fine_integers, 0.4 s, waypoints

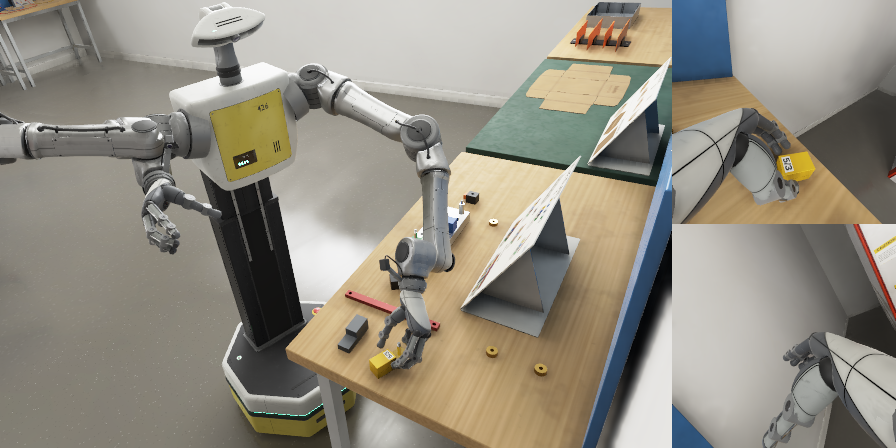R 529 -326 433, 85 42 -31, 48 -86 17, 104, tips 9 -10 133, 25 112 135, 7 113 135, -11 113 131. L 742 -52 41, -12 -67 -73, -99 7 11, 48, tips 13 -19 134, 26 -83 136, 7 -83 135, -11 -44 71. Base. Camera 1334 -507 935, -70 43 -57, 58 81 -11
52947,-32556,43336,-22954,-7560,-17432,10370,876,-997,13307,2490,11224,13492,653,11267,13535,-1139,11307,13135,74227,-5226,4112,17212,-17647,5650,4761,1339,-1891,13387,2582,-8274,13570,687,-8271,13519,-1113,-4378,7087,0,0,0

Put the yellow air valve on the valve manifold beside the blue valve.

52891,-32491,43405,-22949,-7575,-17451,10370,877,-993,13308,2491,11221,13493,654,11266,13535,-1140,11305,13136,74110,-5388,2712,17227,-17640,5676,4771,1335,-1877,13387,2579,-8274,13568,684,-8302,13515,-1111,-4362,7068,13,-37,0
